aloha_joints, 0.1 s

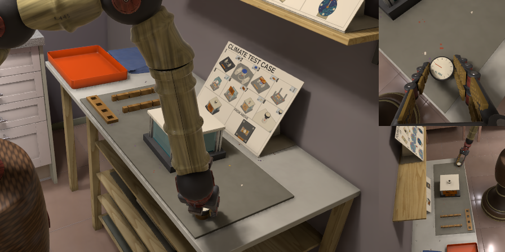R joints 29 41 23 101 -95 -38 -157, 593 -121 48, 42 46 -78, 74 -67 0, 48. Torso joints 298. Camera 86 -856 836, 44 73 -52, 88 -48 7
[0.513, 0.713, 0.410, 1.771, -1.661, -0.660, -2.745, 0.36, 0.298]

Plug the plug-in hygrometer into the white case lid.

[0.513, 0.701, 0.406, 1.782, -1.670, -0.660, -2.734, 0.30, 0.298]
